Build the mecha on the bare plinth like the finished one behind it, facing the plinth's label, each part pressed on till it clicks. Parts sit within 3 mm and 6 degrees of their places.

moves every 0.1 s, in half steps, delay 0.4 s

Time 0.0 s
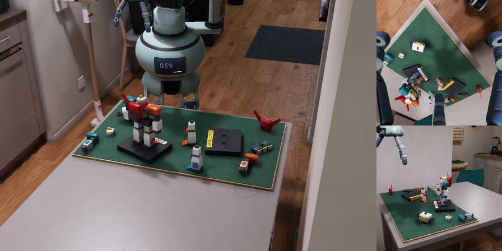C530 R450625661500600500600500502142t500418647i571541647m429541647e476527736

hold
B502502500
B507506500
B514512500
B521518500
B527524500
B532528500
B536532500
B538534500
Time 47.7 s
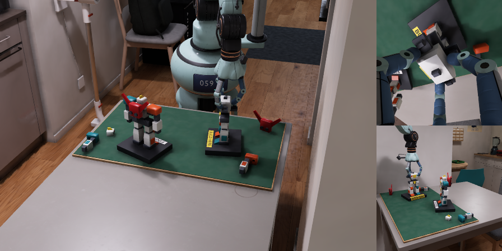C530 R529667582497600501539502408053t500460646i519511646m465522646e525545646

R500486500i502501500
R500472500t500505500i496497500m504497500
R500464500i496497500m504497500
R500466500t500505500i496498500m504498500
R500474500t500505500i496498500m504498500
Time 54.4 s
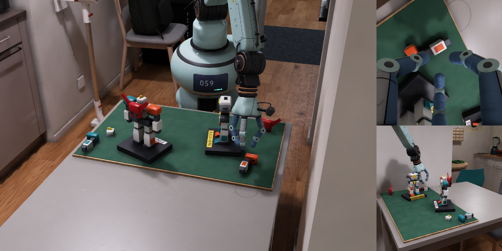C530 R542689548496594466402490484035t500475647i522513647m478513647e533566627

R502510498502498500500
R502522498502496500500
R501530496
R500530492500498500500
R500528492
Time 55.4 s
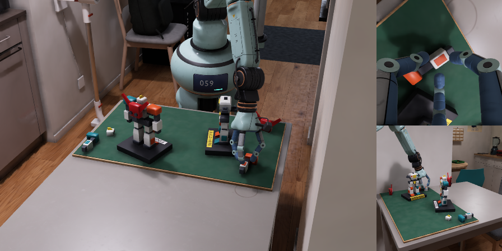C530 R542700545497594466401493488035t500475647i522513647m478513647e534574622

Rt500505500m504498500
Rt500501500i500500499m505498500
Rt500503498i495497498m504498498
Rt500506497i491495496m507495496
Rt500507497
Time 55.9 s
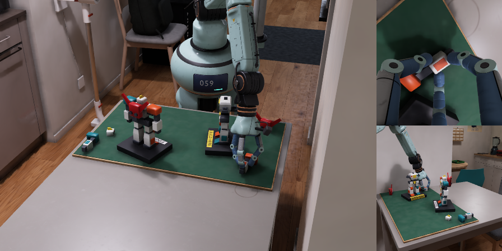C530 R542702544497594465401493488026t500480647i519511647m481510647e534576620

Rm507495496
Ri495497498
Ri494497498
hold
Rt500507497m507494496
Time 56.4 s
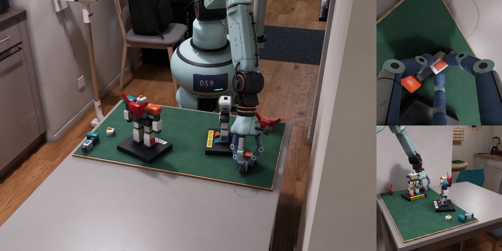C530 R542702544497594465401493488021t500482646i517509645m484510646e534576621

R500496500t500508497i492496497m508493496
R500468502501502496500t500509496i491496496m509492495
R500434502499506488500t500507497i493496497m508493496
R495406507499514478500t500506498i495497498m506494497
R492392512501522467500
R488386521503528458500t500507497i494497497m508493495
R482384530506532452500i493496497m509492495
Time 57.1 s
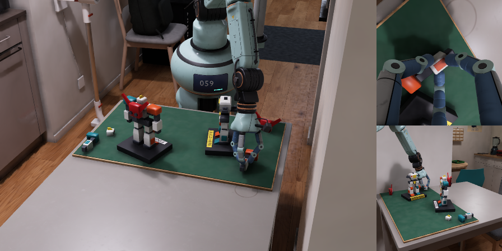C530 R542697545499594465401495490021t500482646i516509646m484510646e533574622

R475386544511536447500t500508496i492495496m510492494
R468392560514536442500
R459414578520536441500
R450436592524536438500m509491495
R444464604530534438500
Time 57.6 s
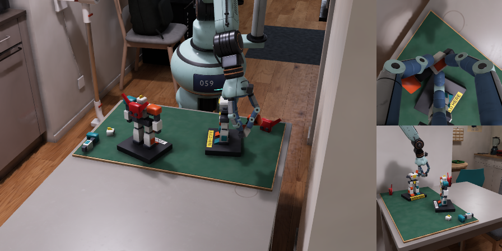C530 R539668550523591465406529515021t500482646i516509646m483510646e524554635

R442486611534532440500
R442506613537528441500
R442524613539524443500
R451548605542518446500
R466572591541514450500
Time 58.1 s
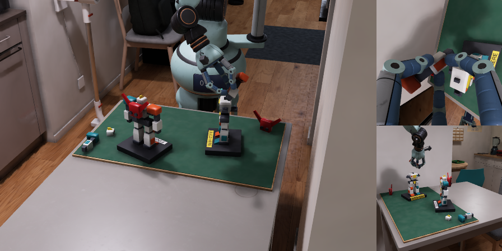C530 R528650574558575468444565552020t500482646i516509646m483509646e511541652

R497590562538512457500
R527596529532508467500t500507497i495497497m508492495
R537582509524504477500i496497498m507493496
R531558500516502486500t500506497i497498498m506493496
R518530498509502494500
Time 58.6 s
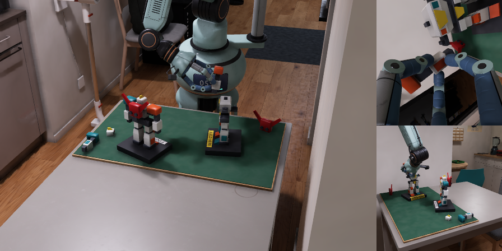C530 R517660601583549475490558580020t500482646i516509646m483509646e493549647

hold
R500500500500500500500
hold
hold
R502500491500498502500
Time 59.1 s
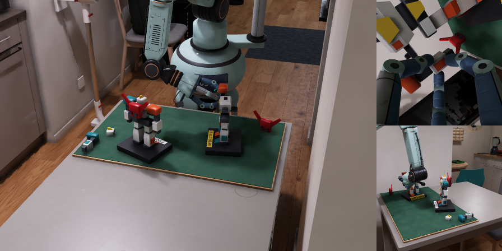C530 R524676603590539479501545589021t500482646i516509646m483509646e485568633

R507502484499496504500
R508502482499496504500
R507500484499496504500
R504500489
R503502493
R502504498500500502500
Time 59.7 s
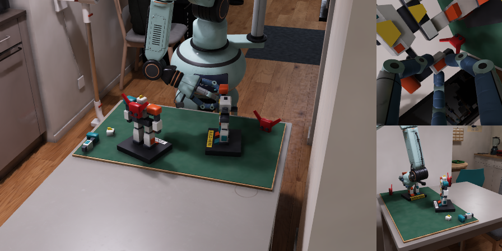C530 R525676601589540480499546589021t500482646i516509646m483509646e486568632

R502506500i498498499m507493496
R500510500
R500510500
R500506500
hold
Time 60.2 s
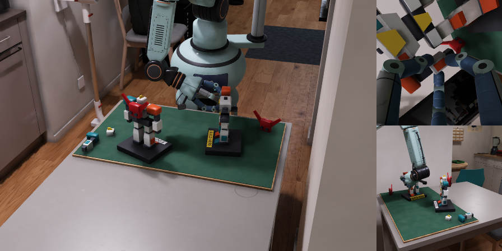C530 R526677599589542482496546589021t500482646i516509646m483509646e488568631

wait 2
Rt500503499i499499500m503496498
Rt500501500i499500500m501500500
Rt500498500i502501500m498501500
Rt500497500i503502500m497501500
hold
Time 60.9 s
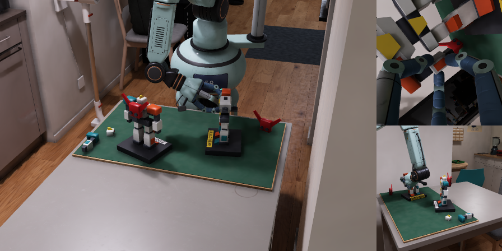C530 R526678599589543482496546589021t500482646i516509646m483509646e488569631

Ri502501500
Rt500498500
Rt500498500i501501500m499501500
R496500501
R490496502t500499500i502501500
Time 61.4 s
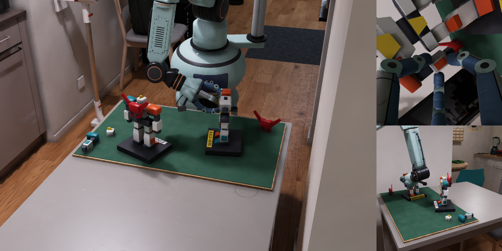C530 R526678599589543482496546589027t500479646i519511646m480511646e488569631

R480490504
R471486506
R467476507498498509500t500504500i497498500m504498500
R469460507494494522500i497498500
R482446504492490540500t500504500
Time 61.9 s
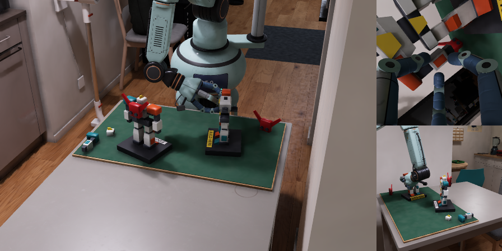C530 R525678599589543482496546589031t500477646i520512646m479512646e487569631

R500440498491486555500t500504500i497498500m504498500
R513440495493480563500t500504500
R519444492496478566500t500504500i497499500m504498500
R526454486498476566500t500504500i497498500m504498500
R535462480500474566500t500504500i497498500m504498500
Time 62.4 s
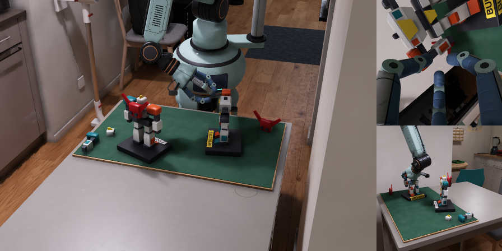C530 R517668600578560484481547586024t500481646i518510646m483510646e490556640

R540476477502474559500t500504500i497498500m504498500
R544488474503476554500t500504500i497498500m504498500
R538504476504480546500t500504500i497498500m504497500
R527518482504484536500t500504500i497498500m504497500
R514524491503490524500t500504500i496498500m504497500
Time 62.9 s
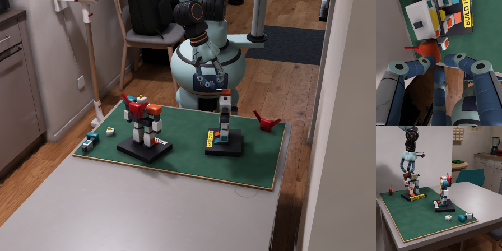C530 R523657597533594494440525576012t500487646i514508646m488507646e514536660

R505522497t500504500m504497500
R500522500t500504500i496498501
R498522500i496498500
R498528500i495497500
R498534500502500500500t500510495i489494493m511493493
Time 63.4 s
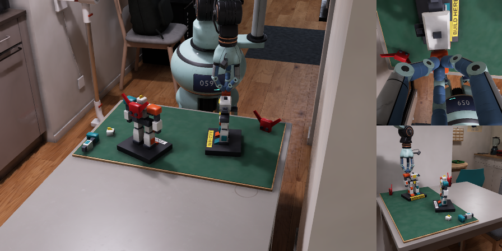C530 R530660592500600500425500566002t500492647i510505646m493504647e524538657

R498536500t500526482i470482474m531482473
R498536500t500538467i459476450m542475448
Rt500539462i458474442m544473440
Rt500538464i458475444m543473442
hold
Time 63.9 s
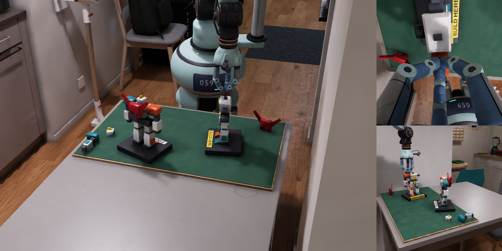C530 R530661592500600499425501566000t500494647i507504647m494504647e524538655

R496520501t500534469i461476452m540474450
R496500501t500518486i475484477m526483476
R486474501499494504500t500493499i501499497m499498497
R470446502490480512500t500472501i522512501m477511501
R450438506487462523500t500470502i526516502m472515502
R430448509485446534500t500475502i523514503
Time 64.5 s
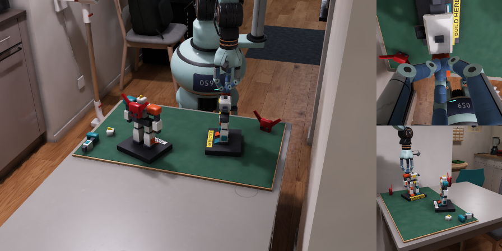C530 R530661592500600499424501566000t500497645i505504645m496505645e524539655

R420464507488438539500
R417474505493434542500
R419480505497434544500
R421484504501432545500
R423490504505432544500
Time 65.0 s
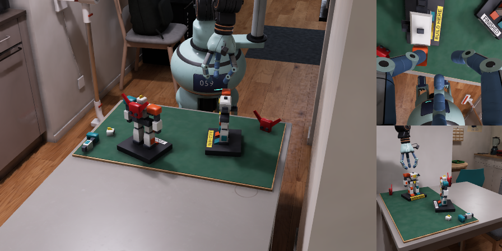C530 R522651593489599491413495549042t500469647i525514646m476514647e523533667

R423492504509434543500
R424496506513434544500
R426498506517436543500
R421498504521434542500
R419498503523436540500
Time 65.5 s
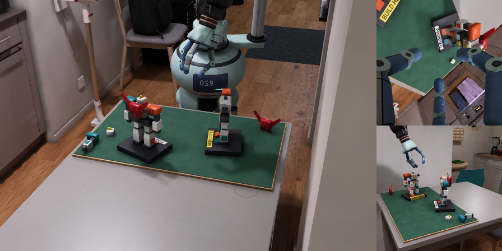C530 R497644594463588470411457485059t500462647i532519647m467519647e521530676

R409500505527436539500
R393502506530440537500
R382510505531448530500
R378524503527462519500
R384536502522472508500
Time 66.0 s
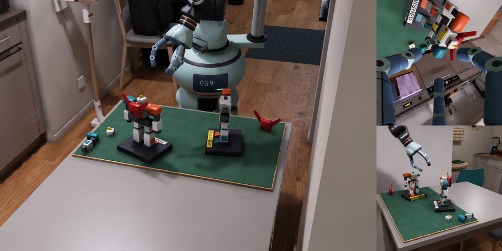C530 R476643595454578457458438433059t500462647i532519647m467519647e518529678

R400544503518478500500
R415550504516482499500
R433550502512484498500
R445550500507486496500
R453550500505486497500
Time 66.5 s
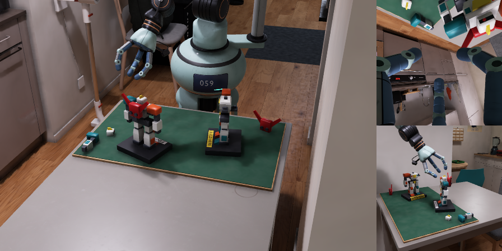C530 R446648596457579457505455411059t500462647i532519647m467519647e508533669

R453554498507482496500
R445574491510472498500
R440596486512460499500
R444604479515450503500
R455598473515446505500
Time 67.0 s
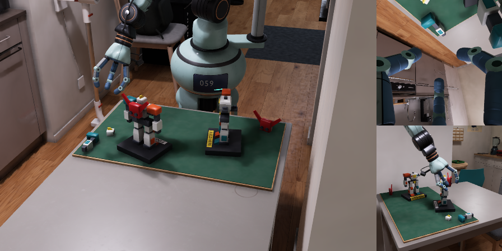C530 R428662597466585460518464408059t500462647i532519647m467519647e491542659

R472580473513452505500
R485558479509464504500
R495530487503482503500
hold
R500500498500500502500
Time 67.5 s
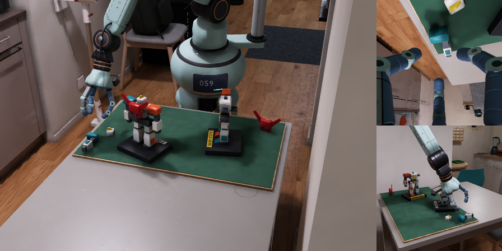C530 R415686593481590461552475418059t500462647i532519647m467519647e471561648

hold
R500500500500500500500
hold
hold
R499508496
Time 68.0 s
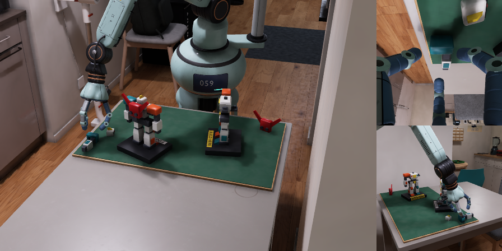C530 R413694590486591462566480427059t500462647i532519647m467519647e466569645

R500518492500498500500
R499524488
R497526486
R498526488
R498520490500500500500
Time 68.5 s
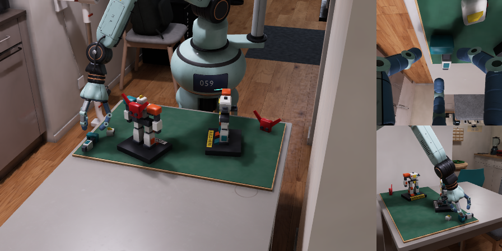C530 R413695590486591462566480427059t500462647i532519647m467519647e466570645

R499514494
R497508497t500505500i495497500m505497500
hold
Rt500505500m506497500
Rt500505500i495497500m506497500
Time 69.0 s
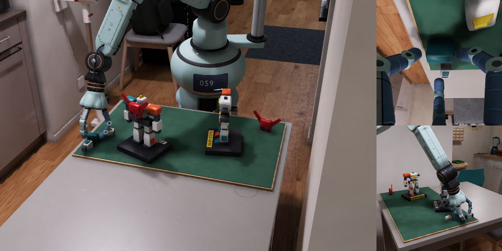C530 R412702587486591462566480428059t500462647i532519647m467519647e464575642

Rt500505500
Rt500503499i495497498m504498498
Rt500506498i492494497m507496497
Rt500508497i489492495m509495496
hold
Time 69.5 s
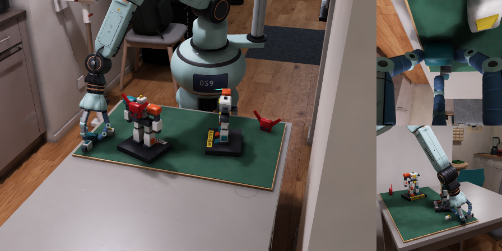C530 R412703586486591462566480428048t500468647i528516647m472516647e464576641

Rt500510497i490491496m507496498
Ri492489497
Rm502499499
hold
Rt500507498i494492497
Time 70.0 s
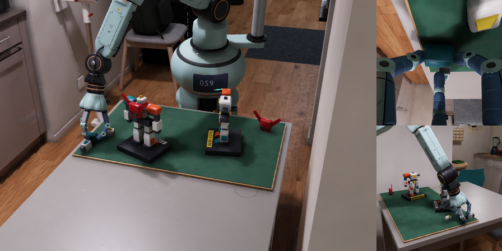C530 R412703586486591462566480428036t500470646i523517646m483510644e464576641

Rt500502499i498497499
Rt500499500i501500500m499501501
Rt500497500i503501500m497502501
Rt500495500i504502500m495503501
Rt500491500i509503500m486508503
Rt500494500i507501500m485508503
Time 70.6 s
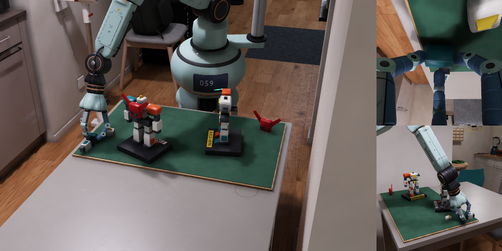C530 R412703586486591462566480428034t500470646i523518647m487508642e464576641

Rt500498500m488507503
Ri502499500m493504501
hold
R500498500i500499500m498501500
R503490503
